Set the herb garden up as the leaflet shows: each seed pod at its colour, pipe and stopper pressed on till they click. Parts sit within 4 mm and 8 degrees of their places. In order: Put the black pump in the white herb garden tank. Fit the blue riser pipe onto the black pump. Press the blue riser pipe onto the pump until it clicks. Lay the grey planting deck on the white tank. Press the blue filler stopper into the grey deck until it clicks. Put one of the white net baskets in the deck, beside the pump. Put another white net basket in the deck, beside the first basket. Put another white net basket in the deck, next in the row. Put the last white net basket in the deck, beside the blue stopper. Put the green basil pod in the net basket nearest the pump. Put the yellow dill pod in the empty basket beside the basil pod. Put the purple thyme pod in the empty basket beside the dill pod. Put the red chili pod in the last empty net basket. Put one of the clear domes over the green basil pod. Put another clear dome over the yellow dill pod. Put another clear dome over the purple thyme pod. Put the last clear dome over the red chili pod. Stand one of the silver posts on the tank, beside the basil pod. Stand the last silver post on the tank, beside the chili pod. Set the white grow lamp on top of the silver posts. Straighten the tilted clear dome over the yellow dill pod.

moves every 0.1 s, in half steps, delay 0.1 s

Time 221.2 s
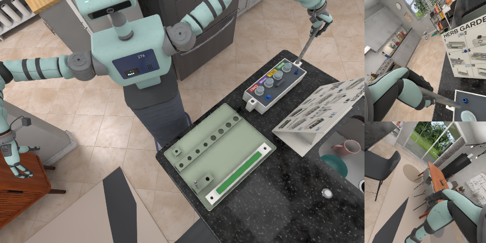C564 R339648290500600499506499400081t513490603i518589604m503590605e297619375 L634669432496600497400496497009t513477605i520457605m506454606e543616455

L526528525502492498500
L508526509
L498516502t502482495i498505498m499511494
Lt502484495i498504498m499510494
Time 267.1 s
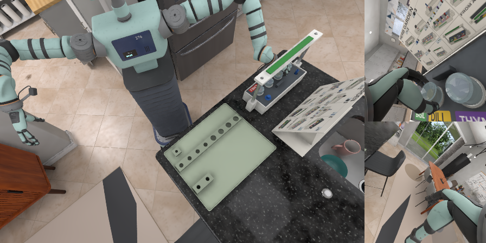C564 R334649321500600499506499400081t513490603i518589604m503590605e291619405 L606720418522596517406516532042t513489605i520434606m505435605e548630464

Lt500496500i500506500m500505500
Lt500501500i500501500m500503500
Lt500496499i500501499m500501499
Lt501491499i499503499m500502499
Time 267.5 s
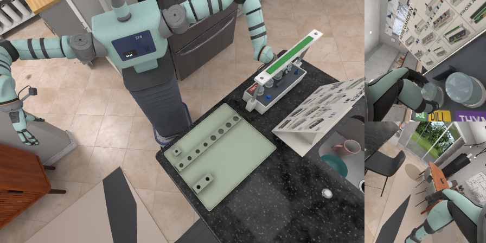C564 R333649321500600499506499400081t513490603i518589604m503590605e291619405 L606720418522596517406516532038t513488605i520437606m505439606e548630464

Lt501489498i499504499m500503498
Lt500492499m500503499
Lt500492499m500504499
hold
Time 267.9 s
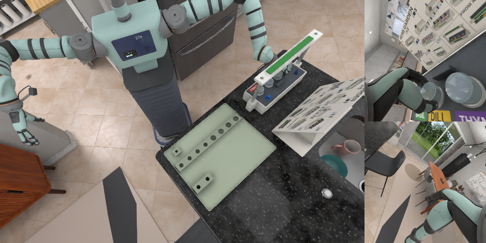C564 R334649321500600499506499400081t513490603i518589604m503590605e291619405 L606720418522596517406516532036t513486604i520436605m505438605e548630464

L500496500498500500500
L500496502496500501500
L499496504496500501500
L498496502496500501500
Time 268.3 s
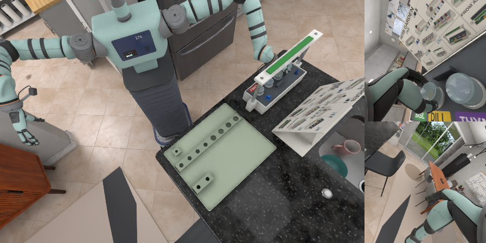C564 R334649321500600499506499400081t513490603i518589604m503590605e291619405 L606720418522596515406516531036t513486604i520437605m505439605e548630464

L500496502497500503500
L501496504497500503500
hold
L498494502496500501500
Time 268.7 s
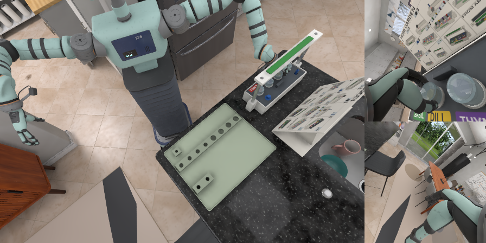C564 R333649321500600499506499400081t513490603i518589604m503590605e291619405 L606720418520597513406515531036t513486604i520437605m505439605e547629465

L498494502496500501500
L500496502497500503500
L500496502497500503500
L498496502496500501500
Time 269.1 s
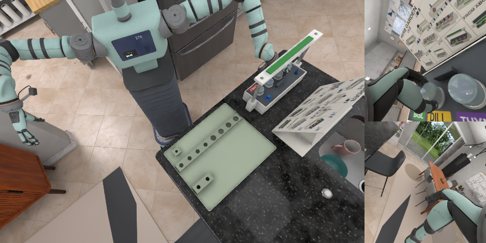C564 R333649321500600499506499400081t513490603i518589604m503590605e291619405 L606720418519598510406515530036t513486604i520437605m505439605e547629466

L498496502496500501500
hold
L501494504497500503500
hold
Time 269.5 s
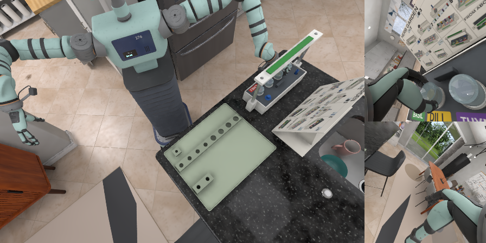C564 R334649321500600499506499400081t513490603i518589604m503590605e291619405 L606720418518598508406515530036t513486604i520437605m505439605e547629467

L498496502496500501500
L498496502496500501500
L501496504497500503500
hold
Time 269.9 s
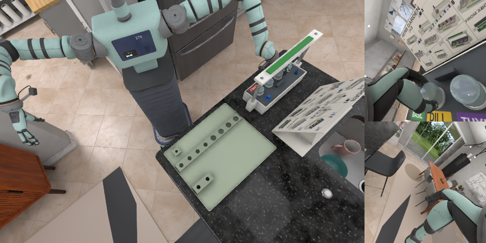C564 R334649321500600499506499400081t513490603i518589604m503590605e291619405 L606719418516599505406514530036t513486604i520437605m505439605e547628467

L498496502496500501500
L498494502496500501500
L498496502497500503500
L498496502
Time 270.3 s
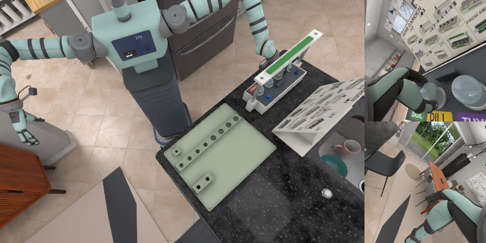C564 R334649321500600499506499400081t513490603i518589604m503590605e291619405 L607719419515599503405514529036t513486604i520437605m505439605e547628468

L500496502496500501500
L500496502496500501500
L499496504497500503500
hold
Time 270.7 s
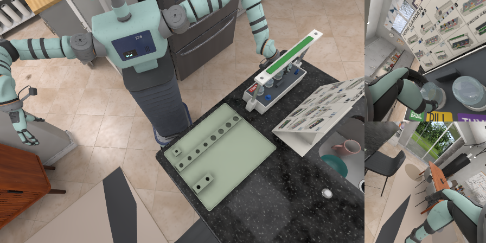C564 R334649321500600499506499400081t513490603i518589604m503590605e291619405 L607719419514599500405513529036t513486604i520437605m505439605e546628469

L498496502496500501500
L500494502496500501500
L500494502496500501500
L498496502497500503500
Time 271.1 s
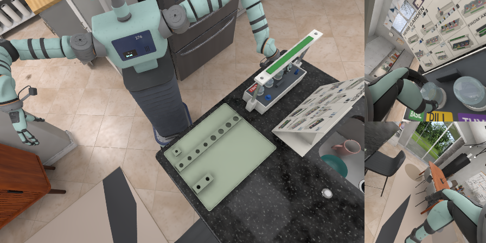C564 R334649321500600499506499400081t513490603i518589604m503590605e291619405 L607719419513599497405513529036t513486604i520437605m505439605e546627469

L498496502497500503500
hold
L500496502496500501500
hold
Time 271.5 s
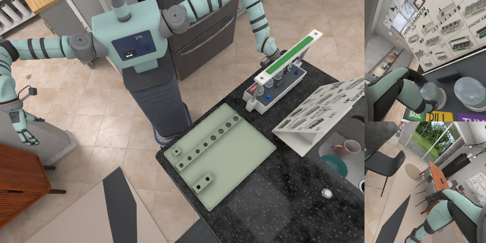C564 R334649321500600499506499400081t513490603i518589604m503590605e291619405 L607719419511599495405512528036t513486604i520437605m505439605e546627470

L498496502497500503500
L499494504497500503500
L501494504496500501500
L500496502496500501500
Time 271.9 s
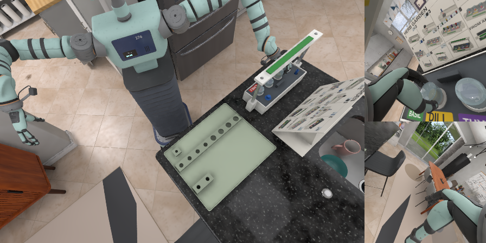C564 R334649321500600499506499400081t513490603i518589604m503590605e291619405 L607718419510599492405511528036t513486604i520437605m505439605e546627470

hold
L498496502497500503500
hold
L498496502496500501500
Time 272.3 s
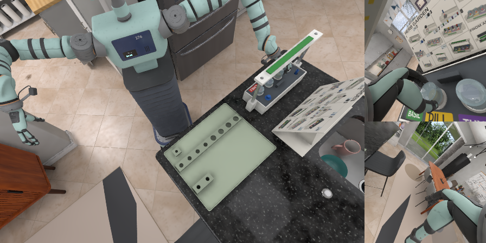C564 R334649321500600499506499400081t513490603i518589604m503590605e291619405 L607718420508599490404511528036t513486604i520437605m505439605e546627471

L500496502496500501500
L501496504
L498496502498500500500
hold
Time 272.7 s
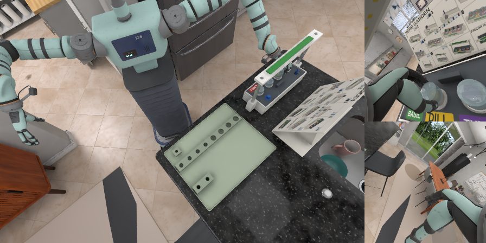C564 R334649321500600499506499400081t513490603i518589604m503590605e291619405 L607718420508599488404511528036t513486604i520437605m505439605e546627471

hold
hold
L500498502505500505500
L500502502508500509500
L500506500506500507500
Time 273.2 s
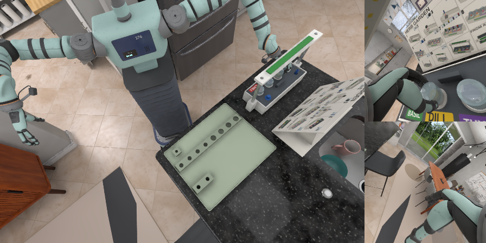C564 R333649321500600499506499400081t513490603i518589604m503590605e291619405 L607718420506599489404509528036t513486604i520437605m505439605e546627471

L500508500
L498510500
L498510502
hold
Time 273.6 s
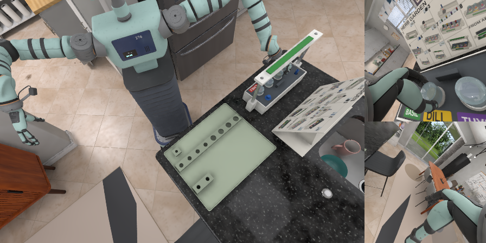C564 R334649321500600499506499400081t513490603i518589604m503590605e291619405 L607721420503600492404505528036t513486604i520437605m505439605e546628469

hold
hold
L498496500500502500500t501496500i500502500m500502500
Lt499500500i500501500m500501500
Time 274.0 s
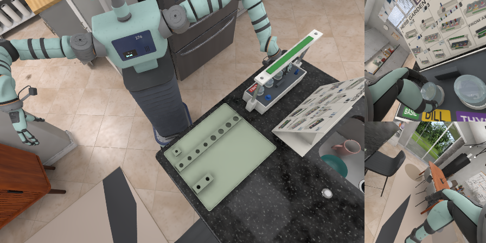C564 R334649321500600499506499400081t513490603i518589604m503590605e291619405 L607722420503600492404505528036t513486604i520437605m505438605e547628469

L500496500500502498500t500501500i500499500m500499500
Lt500501500i500498500m500498500
L498498502500500500500t500502500i500497500m500497500
L498498502500498500500t500503500i500497500m500497500
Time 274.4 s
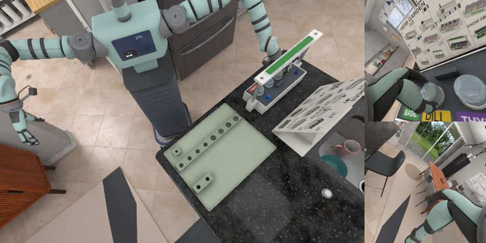C564 R334649321500600499506499400081t513490603i518589604m503590605e291619405 L607722420503600492405506529040t512488605i520435605m505437605e547628469

Lt500508500i500492500m500490500
L498494500498498500500i500492500m500490500
L498486500
L498478500500500500500
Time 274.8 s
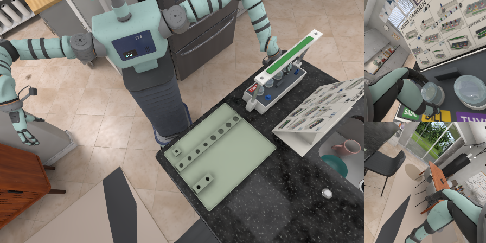C564 R334649321500600499506499400081t513490603i518589604m503590605e291619405 L607721420503600491404506528055t512495605i520427605m505427605e547628469

L498472502
L497468503
L491470506
L483472514
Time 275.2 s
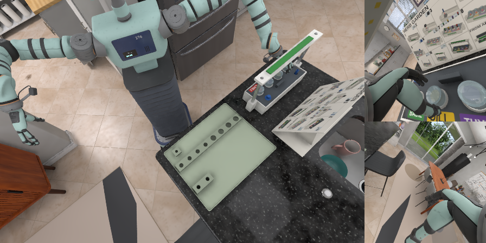C564 R334649321500600499506499400081t513490603i518589604m503590605e291619405 L607716420503600491404506528058t512496605i520426605m505426605e545626471

L466474522
L450476533
L437474542e468476562
L428470546
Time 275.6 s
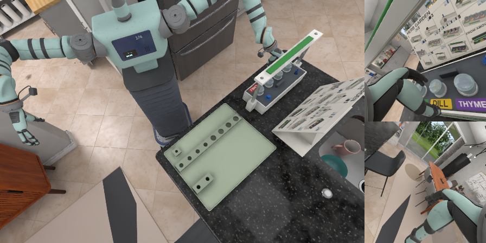C564 R334649321500600499506499400081t513490603i518589604m503590605e291619405 L598711425504600491404506528058t512496605i520426605m505425605e541621479

L424470547
L427470549
L439476540
L455482528
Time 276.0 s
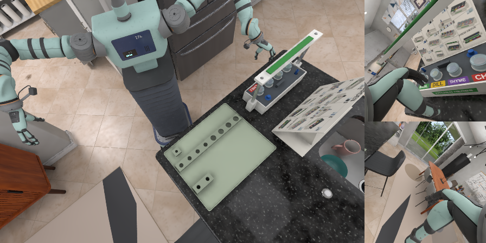C564 R333649321500600499506499400081t513490603i518589604m503590605e291619405 L582704435504600491404506528058t512496605i520426605m505425605e531616494

L477490515
L493496504
hold
hold
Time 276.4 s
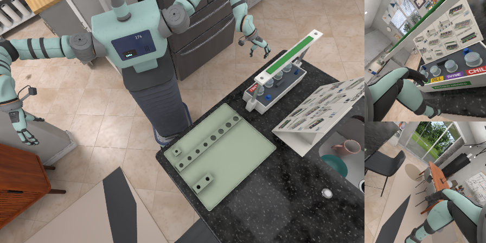C564 R333649321500600499506499400081t513490603i518589604m503590605e291619405 L578703438503600491404506528058t512496605i520426605m505425605e527614499

hold
hold
hold
hold
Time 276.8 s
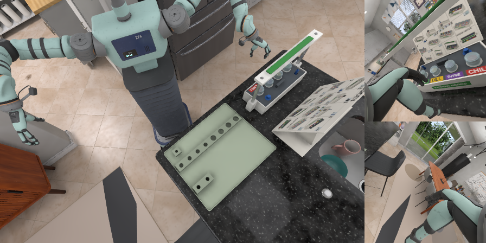C564 R333648321500600499506499400081t513490603i518589604m503590605e291619405 L578703438503600491404506528058t512496605i520426605m505425605e527614499

hold
hold
hold
hold
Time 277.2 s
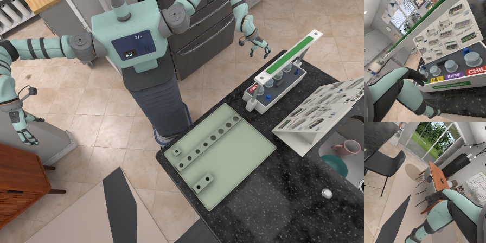C564 R333649321500600499506499400081t513490603i518589604m503590605e291619405 L578703438503600491404506528058t512496605i520426605m505425605e527614499

done
